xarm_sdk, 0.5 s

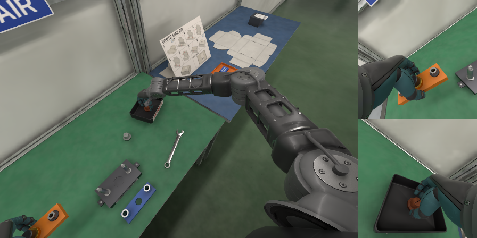R 677 -356 34, 1 0 -100, 100 0 1, 45, tips 15 17 124, 24 76 125, 6 77 125, -10 41 64. L 485 214 193, 3 0 -100, -100 -2 -3, 44, tips 15 -15 124, 24 -73 126, 7 -74 126, -10 -43 56. Base. Camera 204 -55 701, 35 -43 -83, -78 -63 0
right.set_servo_cartesian([676.9, -356.3, 33.8, 179.7, 0.0, 90.3])
right.set_gripper_position(396)
right.move_thumb(14.6, 16.6, 124.4)
right.move_index(24.1, 75.8, 125.0)
right.move_middle(5.8, 76.8, 125.4)
right.move_ring(-9.7, 40.6, 63.9)
left.set_servo_cartesian([485.3, 214.4, 192.9, -178.5, 0.0, -89.0])
left.set_gripper_position(388)
left.move_thumb(14.8, -14.8, 124.5)
left.move_index(24.5, -73.4, 125.7)
left.move_middle(6.9, -73.9, 125.7)
left.move_ring(-10.0, -43.2, 56.0)
base.move(0.0, 0.0, 0.0)

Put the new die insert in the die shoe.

right.set_servo_cartesian([678.0, -356.1, 50.0, 179.6, 0.0, 90.3])
right.set_gripper_position(398)
right.move_thumb(14.7, 16.8, 124.4)
right.move_index(24.1, 76.4, 125.0)
right.move_middle(5.8, 76.6, 125.4)
right.move_ring(-9.8, 40.4, 65.5)
left.set_servo_cartesian([486.1, 214.7, 196.7, -178.5, 0.0, -89.0])
left.set_gripper_position(260)
left.move_thumb(17.3, -48.8, 115.5)
left.move_index(21.7, -56.0, 121.2)
left.move_middle(5.8, -55.9, 118.9)
left.move_ring(-10.0, -43.3, 56.0)
base.move(0.0, 0.1, 0.0)
